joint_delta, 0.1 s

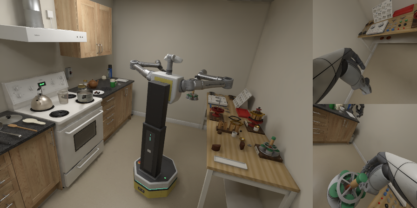R joints 78 71 -64 137 78 -58 37, 534 -114 1227, 0 0 -100, 62 78 0, 22, tips 15 29 134, 25 69 135, 6 65 135, -11 46 60. L joints 53 95 -44 123 83 -57 32, 592 394 1240, 0 0 -100, -96 30 0, 17, tips 16 -28 122, 18 -74 124, 7 -47 80, -11 -44 71. Torso joints 853. Base. Camera -1422 -854 1772, 78 51 -37, 58 -81 9

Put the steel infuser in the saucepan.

R502502502502502499501485t497533487i497480493m500486494r500500500 L499502500502500501501500t500499501i500500500m500500500r500500500 B499510576
